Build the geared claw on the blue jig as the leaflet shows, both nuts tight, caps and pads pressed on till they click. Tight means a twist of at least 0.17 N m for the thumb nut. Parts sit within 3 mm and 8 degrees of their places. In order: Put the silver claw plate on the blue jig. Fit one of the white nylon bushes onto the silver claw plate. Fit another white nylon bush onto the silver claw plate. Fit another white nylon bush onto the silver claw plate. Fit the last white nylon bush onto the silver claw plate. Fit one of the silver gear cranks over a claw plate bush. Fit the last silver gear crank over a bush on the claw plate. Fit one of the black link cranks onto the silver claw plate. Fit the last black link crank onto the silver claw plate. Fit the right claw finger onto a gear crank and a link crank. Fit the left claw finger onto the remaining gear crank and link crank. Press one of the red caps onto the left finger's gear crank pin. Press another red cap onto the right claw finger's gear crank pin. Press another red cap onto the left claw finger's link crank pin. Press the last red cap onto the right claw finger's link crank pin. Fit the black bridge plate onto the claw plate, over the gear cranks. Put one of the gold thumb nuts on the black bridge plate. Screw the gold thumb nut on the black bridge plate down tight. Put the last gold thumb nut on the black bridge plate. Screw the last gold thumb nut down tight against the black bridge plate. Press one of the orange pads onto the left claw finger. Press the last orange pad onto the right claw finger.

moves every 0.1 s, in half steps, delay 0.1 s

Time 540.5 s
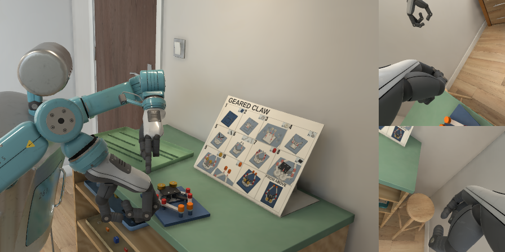C517 R476594395500600500599500511008t518530607i518563608m506543574e400586362 L477602487499600500478500598000t532420594i528393624m505460569e463571579

L504512530496500499500t500501500i501497498m500500497
L506524555492500498500i500496498e484528562
L509534578488500497500e470538590
L512546591486500499500
L512558595484500498500
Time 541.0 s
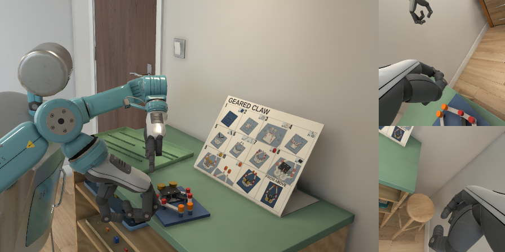C517 R476594395500600500599500511008t518530607i518563608m506543574e400587362 L479608499501600494478506597000t533422595i528394624m505460564e460576591

L510570584484500497500
L506580563486500497500
L504578538488500497500
L502566517492500498500
L501544506e487516513
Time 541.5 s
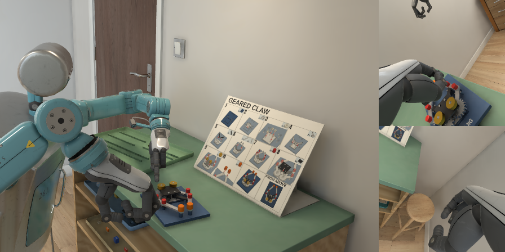C517 R476594395500600500599500511008t518530607i518563608m506543574e400587362 L481625515503598482479519596000t533422595i528394624m505460564e447593612

L500520502
hold
L500500498500500500500
hold
hold
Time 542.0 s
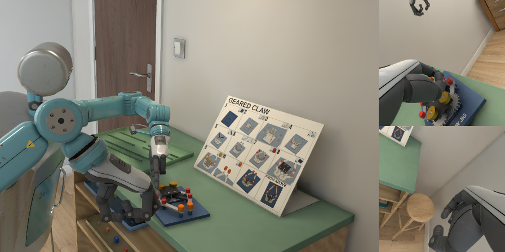C517 R476594395500600500599500511008t518530607i518563608m506543574e400586362 L481630515504598480479520596000t533422595i528394624m505460564e446596613

L500508498
L501516494
L501522494
L501522496
L500520498
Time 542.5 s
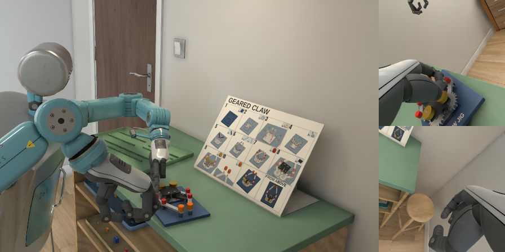C517 R476594395500600500599500511008t518530607i518563608m506543574e400586362 L481634515504598480479520596000t533422595i528394624m505460564e446597612

L500518500
L500512500i501496497
Li501497497
Li501497497
Li501498497
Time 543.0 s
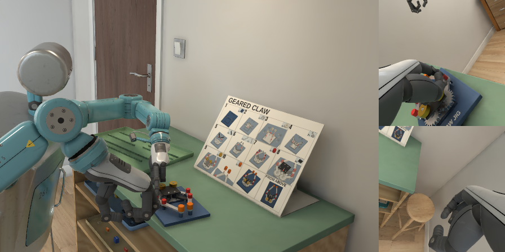C517 R476594395500600500599500511008t518530607i518563608m506543574e400586362 L481636514504598479479521595000t533422595i528391623m505460564e446598613

Li501499498
hold
L500506500i501498499
L500508500i501497499
hold
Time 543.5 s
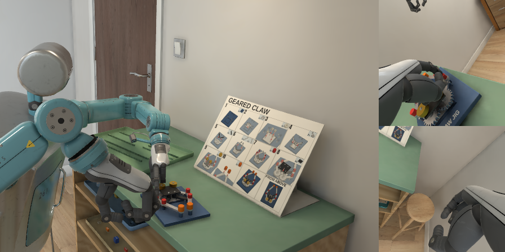C517 R476594395500600500599500511008t518530607i518563608m506543574e400586362 L481637514504598480479521595000t533422595i529389619m505460564e446599612

L500506500i500498499
Li500499500
Li500500501
Li500502501
hold
Li500503502
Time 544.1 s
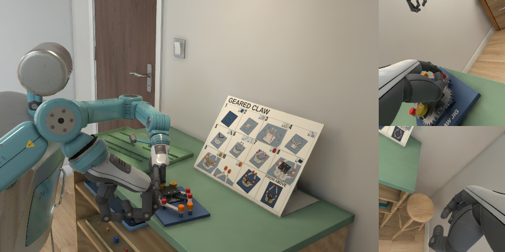C517 R476594395500600500599500511008t518530607i518563608m506543574e400586362 L481638514504598479479521595000t533422595i529386619m505460564e446599613

L500496500i500505502
L500486500i500505503
L500476500i499506503
L500466500
L500466500i499500500
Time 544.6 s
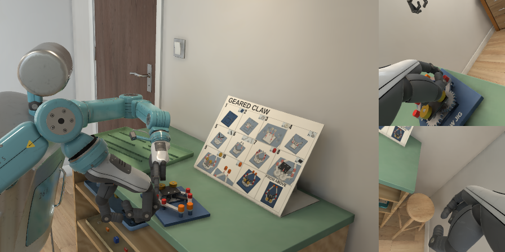C517 R476594395500600500599500511008t518530607i518563608m506543574e400587362 L481635514504598480479521595000t533422595i529391622m505460564e446598612

L500472500i500498499
L500486500
L500494500
hold
L500500500
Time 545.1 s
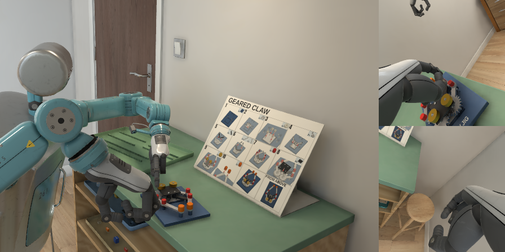C517 R476594395500600500599500511008t518530607i518563608m506543574e400586362 L481629514504598480479520596000t533422595i529390621m505460564e447596612

hold
L498492500
L496470499
L488448497e500470500
L476430497
L458418495
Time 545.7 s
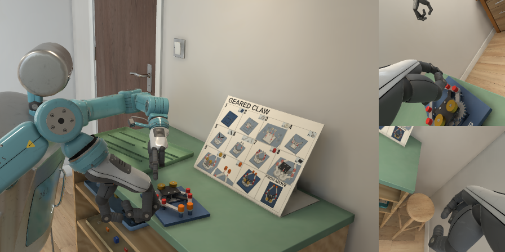C517 R476594395500600500599500511008t518530607i518563608m506543574e400587362 L480622514504598480479520596000t533422595i529390621m505460564e447593612

L440414493
L432422491
L434432491
L444444492e493462496
L456458494e492468498
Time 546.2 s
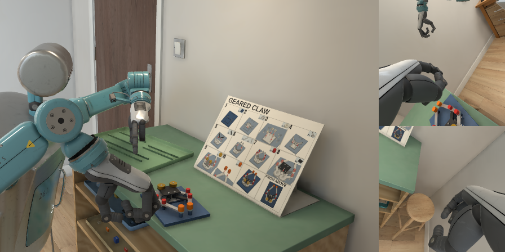C517 R476594395500600500599500511008t518530607i518563608m506543574e400587362 L464602512504598480479520596000t533422595i529390621m505460564e445583612

L470472495
L486488497
hold
hold
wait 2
Lt500501501
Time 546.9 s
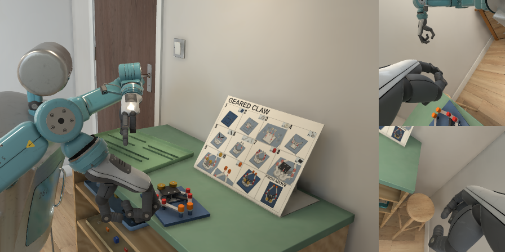C517 R476594395500600500599500511008t518530607i518563608m506543574e400586362 L459597511504598480479520596000t533422595i529390621m505460564e444578612

Lt499514514i498501501m500501510
Lt495539528i495502502m500492538
Lt489573529i494504503m499464556
Lt487568517i495504502m501441548
Lt487553501m500443523
Lt492528495
